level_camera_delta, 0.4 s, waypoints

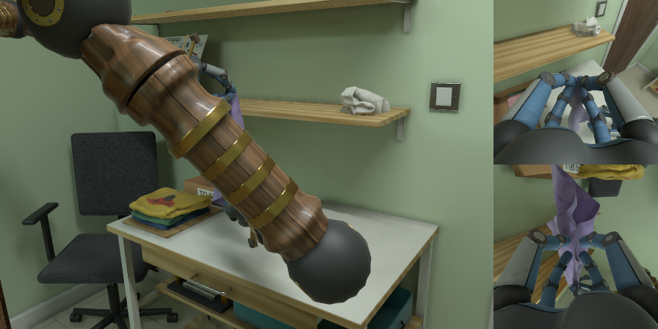R -45 401 1157, -30 -4 95, -66 -71 -24, 29, tips 0 -26 177, 23 0 177, 0 23 177, -23 0 177. L -55 136 1229, 86 37 35, 51 -65 -55, 1, tips 0 11 175, 11 1 174, 2 -9 174, -10 0 174. Base. Camera 617, -1 28 96, 100 4 0

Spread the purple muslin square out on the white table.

R500500500500500500501t500501501i502500501m500502501r499500501 L500500500500500500499t500486490i476499483m497522484r523500484 B501501500
